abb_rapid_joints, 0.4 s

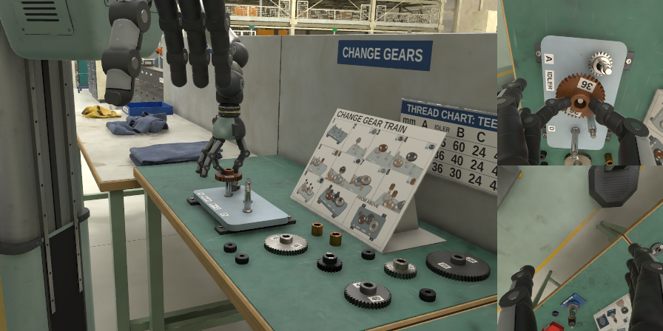R joints -6 122 11 129 -71 27 48, 375 -396 422, 0 0 -100, 0 100 0, 126, tips 0 -75 145, 23 74 147, 0 74 147, -23 74 147. L joints 78 114 -130 129 -44 -25 -46, 140 463 110, -1 0 -100, 76 65 0, 21, tips 0 20 144, 23 -79 144, 0 -18 145, -23 -79 144. Torso joints 939. Base. Camera 553 -763 450, -27 93 -25, 96 28 2
T_ROB_R: MoveAbsJ [-5.8,122.3,11.1,129.0,-71.3,27.1,48.4], vmax, fine, tool0;
T_ROB_R: g_MoveTo 126.1;
T_ROB_R: Set_thumb [0.0,-75.3,145.1];
T_ROB_R: Set_index [23.0,73.6,146.7];
T_ROB_R: Set_middle [0.0,73.6,146.7];
T_ROB_R: Set_ring [-23.0,73.6,146.7];
T_ROB_L: MoveAbsJ [77.6,113.7,-129.6,129.5,-44.2,-25.3,-46.2], vmax, fine, tool0;
T_ROB_L: g_MoveTo 20.8;
T_ROB_L: Set_thumb [0.0,20.1,143.7];
T_ROB_L: Set_index [23.0,-79.0,144.3];
T_ROB_L: Set_middle [0.0,-18.4,145.4];
T_ROB_L: Set_ring [-23.0,-79.0,144.3];
Set_torso [939.2];
Set_base [0.0,0.0,0.0];

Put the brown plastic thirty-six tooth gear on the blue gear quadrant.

T_ROB_R: MoveAbsJ [-5.7,122.4,11.1,128.9,-71.4,27.3,48.3], vmax, fine, tool0;
T_ROB_L: MoveAbsJ [70.5,106.7,-130.8,125.8,-34.2,-25.2,-47.7], vmax, fine, tool0;
T_ROB_L: g_MoveTo 5.8;
T_ROB_L: Set_thumb [0.0,-8.4,129.7];
T_ROB_L: Set_index [23.0,-78.6,144.5];
T_ROB_L: Set_middle [0.0,22.6,120.4];
T_ROB_L: Set_ring [-23.0,-78.6,144.5];
Set_torso [938.3];
Set_base [0.1,-0.1,0.0];
